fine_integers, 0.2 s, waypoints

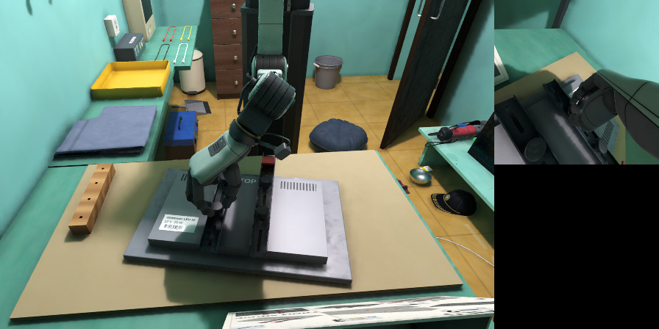R 676 -21 104, 1 0 -100, 46 -89 0, 18, tips 17 37 148, 31 74 150, 8 75 150, -13 48 77. Base. Camera 1128 142 595, -76 -16 -62, -20 98 -1
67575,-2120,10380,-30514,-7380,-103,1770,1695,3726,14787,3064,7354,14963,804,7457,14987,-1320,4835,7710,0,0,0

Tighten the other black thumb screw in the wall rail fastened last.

67572,-2132,10368,-31336,-2795,-1,125,2295,6526,13787,2864,6154,14463,704,5857,14287,-1320,4835,7310,2,2,-3
